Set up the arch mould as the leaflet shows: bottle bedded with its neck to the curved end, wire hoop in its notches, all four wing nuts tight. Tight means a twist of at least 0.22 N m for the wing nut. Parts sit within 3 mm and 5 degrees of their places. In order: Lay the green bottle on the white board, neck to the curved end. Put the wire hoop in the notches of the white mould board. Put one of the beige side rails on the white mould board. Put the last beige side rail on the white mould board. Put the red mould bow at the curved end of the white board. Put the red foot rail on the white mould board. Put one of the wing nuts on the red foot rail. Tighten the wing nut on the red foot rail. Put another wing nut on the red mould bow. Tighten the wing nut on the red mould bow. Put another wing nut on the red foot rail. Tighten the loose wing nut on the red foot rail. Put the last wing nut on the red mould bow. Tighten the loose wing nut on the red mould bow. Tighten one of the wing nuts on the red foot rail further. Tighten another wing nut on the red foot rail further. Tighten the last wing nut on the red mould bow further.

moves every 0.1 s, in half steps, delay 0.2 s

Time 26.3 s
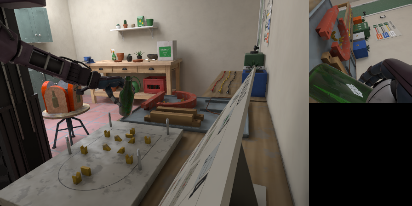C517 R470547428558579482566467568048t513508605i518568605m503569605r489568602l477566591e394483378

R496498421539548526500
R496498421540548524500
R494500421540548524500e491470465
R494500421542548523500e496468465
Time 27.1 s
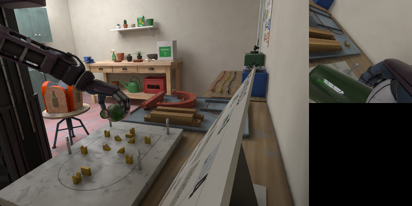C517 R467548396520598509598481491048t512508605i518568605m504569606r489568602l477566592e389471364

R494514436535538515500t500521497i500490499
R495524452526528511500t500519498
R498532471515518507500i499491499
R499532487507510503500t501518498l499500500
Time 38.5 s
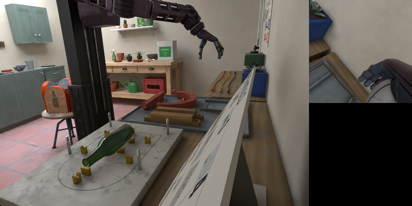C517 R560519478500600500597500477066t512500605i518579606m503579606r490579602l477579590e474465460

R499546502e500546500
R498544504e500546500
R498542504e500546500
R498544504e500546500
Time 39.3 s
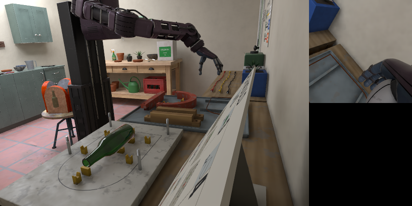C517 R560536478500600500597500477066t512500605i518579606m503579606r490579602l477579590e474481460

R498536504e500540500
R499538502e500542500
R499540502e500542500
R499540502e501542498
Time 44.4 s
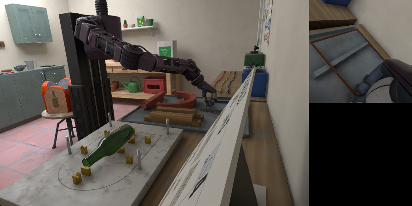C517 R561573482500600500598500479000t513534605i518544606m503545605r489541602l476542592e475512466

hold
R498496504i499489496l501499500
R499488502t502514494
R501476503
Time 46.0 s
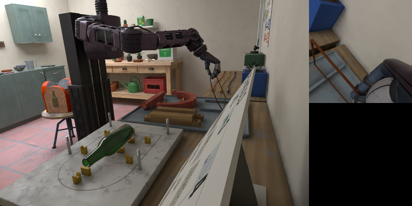C517 R565539480500600500598500479000t512538603i518543606m503543604r490539602l476541591e477496460

R548494482
R532498488
hold
R504500500
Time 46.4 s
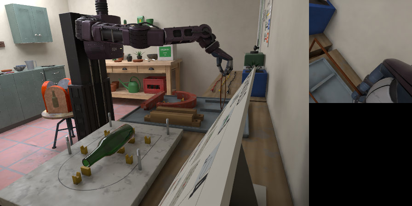C517 R576537475499600500598501479000t511538603i516544606m503543604r490539602l477541592e486492473

hold
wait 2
R499498502
R499494502
R499490502
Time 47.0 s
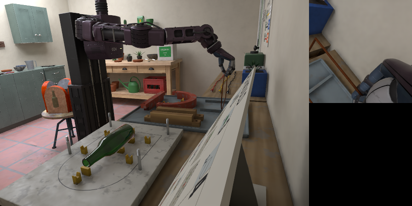C517 R577537475500600500598500479000t511538603i516544606m503543604r490539602l477541592e487492474

R497486503
R494480499
R491476496
R485470489
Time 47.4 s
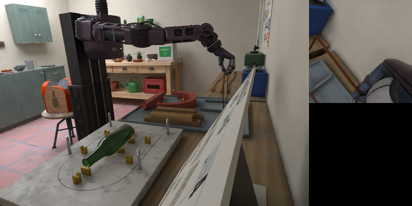C517 R577535475500600500598500479000t511538603i516544606m503543604r490539602l477541592e487491473

R480466482
R471462472
R462460463
R451462452e460482438
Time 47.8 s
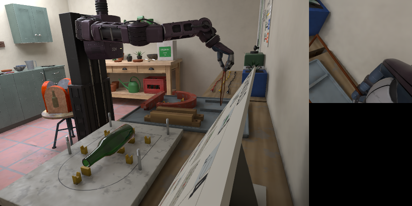C517 R574530472500600500598500479000t511538603i516544606m503543604r490539602l477541592e485490469

R441464441
R432470432
R425474427
R421478421
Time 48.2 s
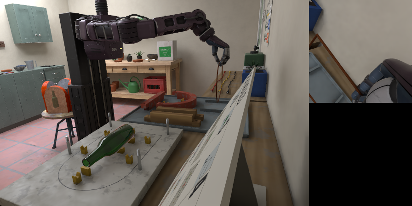C517 R563523460500600500598500479000t511538603i516544606m503543604r490539602l477541592e474487454

R418480418499500502500
R416484414
R414486413
R412488413e417492456
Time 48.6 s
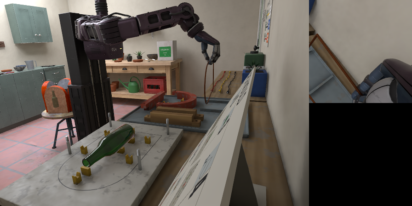C517 R550519446500600499598500479000t511538603i516544606m503543604r490539602l477541592e463487444

R412488413e416490463
R415488412
R416490414
R416492414499502502500
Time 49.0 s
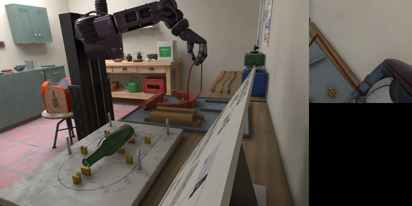C517 R533518428500600499598500479000t511538603i516544606m503543604r490539602l477541592e446486436

R412492413
R413492411r500499500
R414494413
R416496414
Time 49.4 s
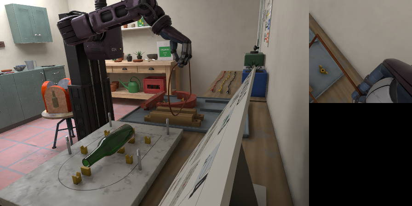C517 R517516411499600499598500478000t511538603i516544606m503543604r490539602l477541592e433485432

R417500415
R420504418
R425508423497500501500e474490499
R432514432e482496501
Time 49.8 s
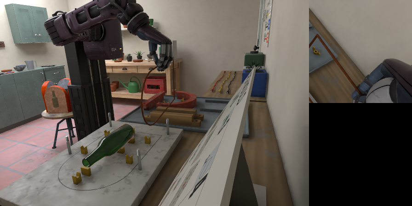C517 R501516393499600499598500478000t511538603i516544606m503543604r490539602l477541592e423485430

R439516440e494500499
R448524450e500504500
R459526460e504506502
R469530471
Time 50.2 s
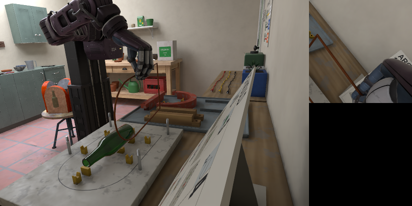C517 R487520379499600499598500478000t511538603i516544606m503543604r490539602l477541592e419484430

R480528480
R488524488
R492520494
R496514500
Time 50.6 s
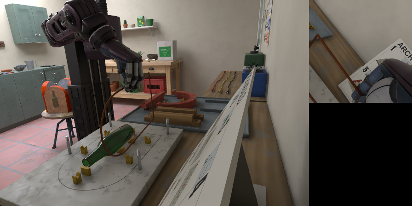C517 R483525374499600499598501478000t511538603i516544606m503543604r490539602l477541592e420486430

R498510504
R500506504
hold
hold
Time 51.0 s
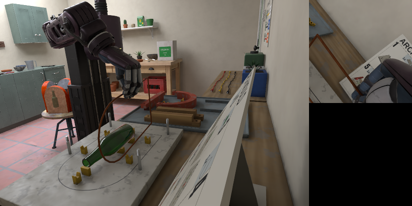C517 R482528373499600498598501478000t511538603i516544606m503543604r490539602l477541592e421487430

hold
hold
hold
hold
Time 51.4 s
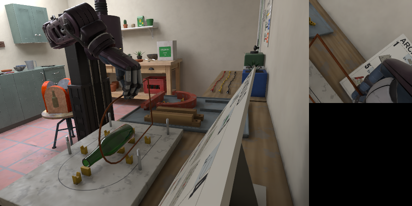C517 R482528373499600498598501478000t511538603i516544606m503543604r490539602l477541592e421487430

hold
hold
R501498503497500501500
R503500503495502502500
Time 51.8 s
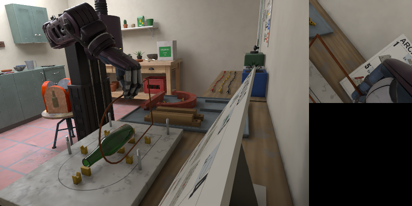C517 R482528373499600498598501478000t511538603i516544606m503543604r490539602l477541592e421487430

R502504505492502503500
R500506504492502503500
R499508502492500503500
R501510503494500504500
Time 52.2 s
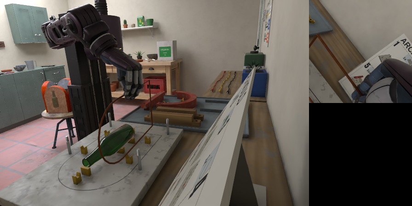C517 R483529373498600495597501477000t511538603i516544606m503543604r490539602l477541592e420487430

R503510503495500502500
R502508505
R498508504
R498506504
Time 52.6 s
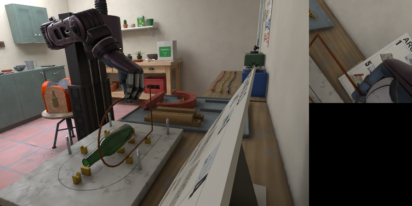C517 R483531373496600491597502477000t511538603i516544606m503543604r490539602l477541592e419488431

R499504502
hold
hold
hold
